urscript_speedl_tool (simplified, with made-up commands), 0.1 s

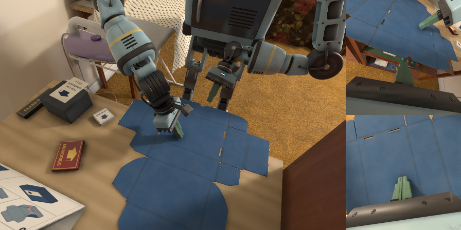R 46 547 357, 39 90 -16, -37 -1 -93, 0. L 176 553 534, -41 61 -68, -91 -23 35, 0. Base. Camera 565, 3 78 63, 100 -4 0

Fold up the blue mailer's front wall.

right: speedl(in_tool([0.000, 0.000, 0.000, 0.00, 0.00, 0.00]), a=5)
right: rq_move(243)
left: speedl(in_tool([0.028, 0.003, 0.112, -0.04, 0.08, -0.02]), a=5)
left: rq_move(255)
set_base([0.000, 0.000, 0.00])
